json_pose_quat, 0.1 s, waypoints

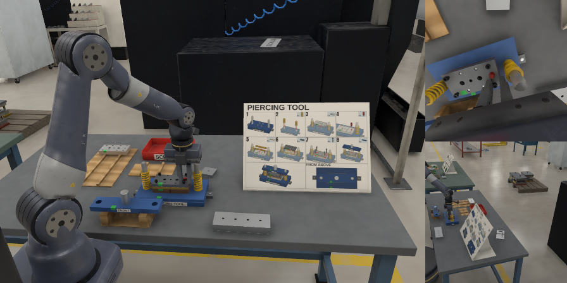R 400 -234 77, 0 1 -100, 1 -100 -1, 17. Base. Camera -495 -471 650, 89 14 -43, 13 -99 -4
{"arm": {"position": [0.400, -0.234, 0.077], "rotation": [0.005, -1.000, -0.007, 0.002], "gripper": 0.017}, "base": [0.000, 0.000, 0.000]}

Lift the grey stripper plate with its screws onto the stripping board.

{"arm": {"position": [0.388, -0.221, 0.077], "rotation": [0.003, -1.000, -0.014, -0.001], "gripper": 0.014}}
